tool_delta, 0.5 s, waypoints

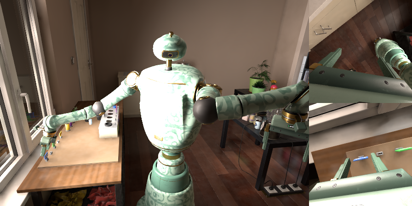R -671 689 1025, -34 94 -4, -14 -1 99, 62. L 460 380 578, 0 100 0, -80 0 60, 110. Base. Camera 772, 0 33 94, 100 -1 0

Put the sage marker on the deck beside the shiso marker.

R487499531501500499496 L500500500 B500500500
